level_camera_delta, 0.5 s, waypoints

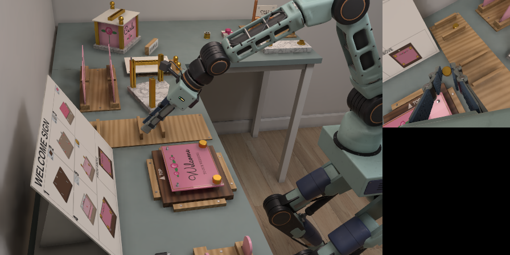R -84 661 971, -61 79 4, 6 -1 100, 24. Base. Camera 761, 3 57 82, 100 -6 0

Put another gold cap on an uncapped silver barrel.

R590500461499492500488 B500500500
